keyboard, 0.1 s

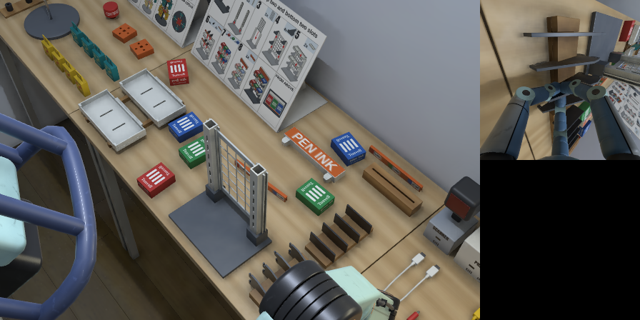R 121 1170 569, -44 70 56, 0 -62 79, 2, tips 0 -6 145, 7 3 144, -10 6 146. Base. Camera 2062, -1 79 62, 100 1 0

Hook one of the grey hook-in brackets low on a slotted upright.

> r12 x2 thumb 0 -2 1 index 1 1 1 middle -1 1 1
